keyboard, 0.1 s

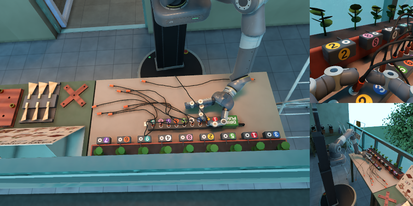R 189 945 321, -64 20 -74, -75 0 66, 9, tips 0 -16 158, 30 123 158, 0 16 160, -30 125 157. Base. Camera 1009, -6 91 41, 100 7 0

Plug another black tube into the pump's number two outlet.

> d2 s1 x9 thumb 0 1 -1 index 0 -4 3 middle 0 -2 -1 ring 0 -2 1
